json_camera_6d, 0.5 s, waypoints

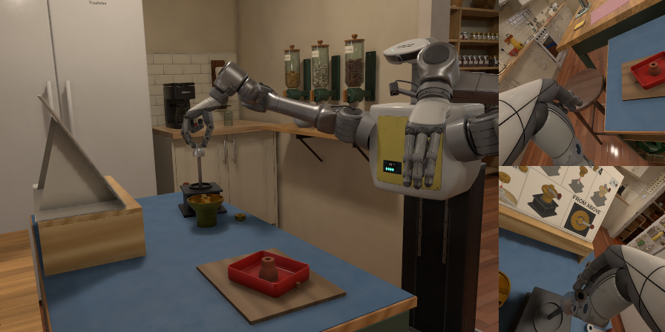R -159 -72 1344, 1 98 18, -100 2 -5, 16, tips 16 35 134, 25 66 135, 7 67 135, -11 46 60. L 326 15 828, 4 98 19, 49 -18 85, 104, tips 9 10 133, 25 -112 135, 6 -113 135, -11 -113 131. Base. Camera 390, -4 -98 -18
{"right": {"position": [-0.159, -0.072, 1.344], "rotation": [0.049, 0.181, -0.982, -0.999, 0.016, -0.047], "gripper": 0.016, "thumb": [0.016, 0.035, 0.134], "index": [0.025, 0.066, 0.135], "middle": [0.007, 0.067, 0.135], "ring": [-0.011, 0.046, 0.060]}, "left": {"position": [0.326, 0.015, 0.828], "rotation": [-0.870, -0.060, 0.489, 0.491, -0.180, 0.852], "gripper": 0.104, "thumb": [0.009, 0.010, 0.133], "index": [0.025, -0.112, 0.135], "middle": [0.006, -0.113, 0.135], "ring": [-0.011, -0.113, 0.131]}, "base": [0.000, 0.000, 0.000]}

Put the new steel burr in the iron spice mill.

{"right": {"position": [-0.158, -0.062, 1.346], "rotation": [0.049, 0.181, -0.982, -0.999, 0.015, -0.047], "gripper": 0.001, "thumb": [0.014, 0.046, 0.131], "index": [0.024, 0.062, 0.133], "middle": [0.006, 0.061, 0.133], "ring": [-0.011, 0.046, 0.061]}, "left": {"position": [0.326, 0.015, 0.828], "rotation": [-0.870, -0.060, 0.489, 0.491, -0.180, 0.852], "gripper": 0.104, "thumb": [0.009, 0.010, 0.133], "index": [0.025, -0.112, 0.135], "middle": [0.006, -0.113, 0.135], "ring": [-0.011, -0.113, 0.131]}, "base": [0.000, 0.000, 0.000]}
